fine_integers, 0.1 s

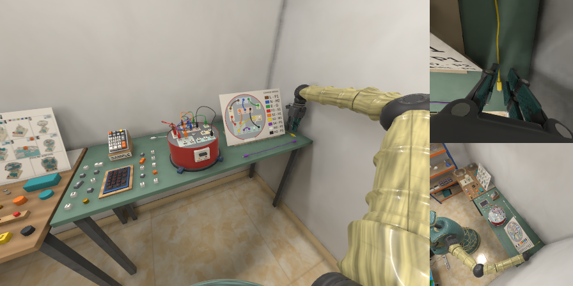R 777 -774 41, -1 0 -100, -21 -98 0, 21. Base. Head -18 34. Camera 135 -37 495, 79 -25 -56, -31 -95 -1
77711,-77435,4089,31214,-3263,-223,2094,0,0,0,-3134,5931

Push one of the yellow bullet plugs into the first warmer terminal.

77722,-77243,4008,31264,-2717,-227,2094,5,3,1,-3130,5932
